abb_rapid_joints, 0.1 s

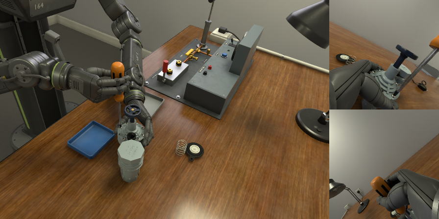R joints 12 44 -10 119 35 -28 99, 569 -210 241, 52 85 -10, 85 -52 5, 9, tips 13 29 103, 19 51 105, 5 51 105, -8 37 48, -18 35 43. L joints 49 -3 -69 57 -2 -12 126, 601 -222 70, 9 -95 -31, -100 -9 -1, 71, tips 12 1 104, 17 -86 105, 3 -79 106, -10 -78 103, -23 -77 90. Torso joints 637. Camera 840 -581 566, -29 69 -67, 87 49 12
T_ROB_R: MoveAbsJ [11.7,44.5,-9.7,118.8,34.9,-28.1,99.2], vmax, fine, tool0;
T_ROB_R: g_MoveTo 9.3;
T_ROB_R: Set_thumb [13.0,29.0,102.9];
T_ROB_R: Set_index [18.8,50.9,104.6];
T_ROB_R: Set_middle [4.6,50.9,104.8];
T_ROB_R: Set_ring [-8.2,37.2,47.7];
T_ROB_R: Set_little [-18.0,34.9,42.5];
T_ROB_L: MoveAbsJ [49.2,-3.3,-69.4,57.5,-1.6,-11.9,126.0], vmax, fine, tool0;
T_ROB_L: g_MoveTo 71.1;
T_ROB_L: Set_thumb [12.0,1.1,104.4];
T_ROB_L: Set_index [17.5,-86.3,105.0];
T_ROB_L: Set_middle [3.2,-78.9,106.3];
T_ROB_L: Set_ring [-10.5,-77.7,102.8];
T_ROB_L: Set_little [-23.0,-77.4,90.3];
Set_torso [637.5];

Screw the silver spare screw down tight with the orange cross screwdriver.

T_ROB_R: MoveAbsJ [9.5,33.0,-5.5,122.3,20.2,-37.5,102.2], vmax, fine, tool0;
T_ROB_R: g_MoveTo 0.0;
T_ROB_R: Set_thumb [15.1,55.1,91.2];
T_ROB_R: Set_index [17.2,37.5,99.6];
T_ROB_R: Set_middle [4.3,37.3,97.4];
T_ROB_R: Set_ring [-8.2,36.0,47.5];
T_ROB_R: Set_little [-17.6,34.2,42.9];
T_ROB_L: MoveAbsJ [49.6,-3.2,-69.9,57.5,-0.9,-12.2,126.3], vmax, fine, tool0;
T_ROB_L: g_MoveTo 56.4;
T_ROB_L: Set_thumb [15.7,-18.9,105.4];
T_ROB_L: Set_index [16.5,-78.3,106.9];
T_ROB_L: Set_middle [2.5,-64.6,104.5];
T_ROB_L: Set_ring [-10.6,-75.8,102.9];
T_ROB_L: Set_little [-23.0,-77.5,90.3];
